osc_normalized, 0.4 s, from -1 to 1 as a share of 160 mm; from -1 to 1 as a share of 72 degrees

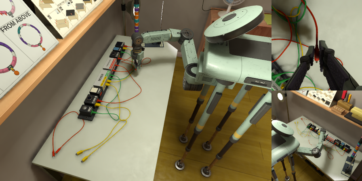R 644 -137 110, -1 0 -100, -95 30 1, 10. Base. Camera 333 874 984, 21 -65 -73, -95 -30 -1

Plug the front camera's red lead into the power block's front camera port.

[0.522, 0.107, -0.008, 0.001, -0.005, -0.570, 0.99, 0.000, 0.000, 0.000]
